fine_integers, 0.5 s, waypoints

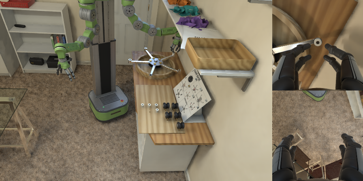R 326 -510 976, 0 0 -100, 86 52 0, 126, tips 18 -74 147, 18 74 147, -18 74 147, -18 -74 147. L 278 722 917, 0 0 -100, 12 99 0, 37, tips 19 27 147, 18 -26 147, -18 -26 146, -18 26 146. Base. Camera 1717 -709 1978, -63 42 -65, 50 86 7
32568,-51028,97553,-15427,-27356,29,12610,1842,-7384,14667,1842,7366,14673,-1842,7366,14673,-1842,-7366,14673,27761,72170,91720,1835,31347,-60,3712,1885,2667,14700,1842,-2645,14653,-1842,-2577,14631,-1842,2579,14646,0,0,0

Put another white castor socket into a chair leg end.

32574,-51069,97523,-15279,-27452,-84,12610,1842,-7381,14668,1842,7362,14674,-1842,7362,14675,-1842,-7362,14674,27761,72170,92520,1830,31359,-120,3718,1884,2659,14702,1842,-2802,14602,-1842,-2608,14638,-1842,2611,14653,-1,8,-1
